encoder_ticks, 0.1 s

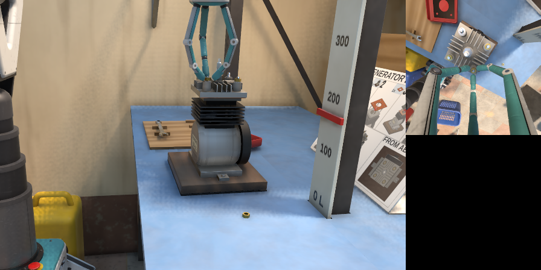R joints 102 53 -85 92 -84 97 -56, 556 -235 1016, 4 5 -100, 9 -99 -5, 19, tips 0 -16 199, 14 8 200, -14 7 200. Torso joints 311. Camera 443 -1052 1121, 13 95 -29, 99 -12 5
3206,2656,1079,3097,1087,3155,1414,19,0,-16,199,14,8,200,-14,7,200,311

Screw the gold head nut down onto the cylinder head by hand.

3198,2656,1091,3098,1082,3159,970,19,0,-16,199,14,8,200,-13,7,199,312
